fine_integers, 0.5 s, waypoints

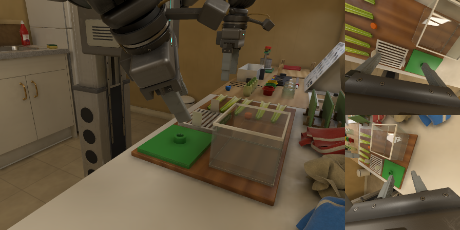R 374 -397 208, 16 58 -80, 40 -78 -48, 46. L 384 -45 200, 0 0 -100, 0 -100 0, 110. Base. Camera 501 -726 318, -37 86 -35, 91 40 3
37408,-39722,20783,-24964,-4665,-3739,4630,38428,-4507,19962,31411,9,-6,11000,0,0,0

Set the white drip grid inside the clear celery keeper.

38922,-29015,22764,-22842,-12431,-2969,4630,38442,-4476,19961,31407,15,-2,11000,-4,0,-2
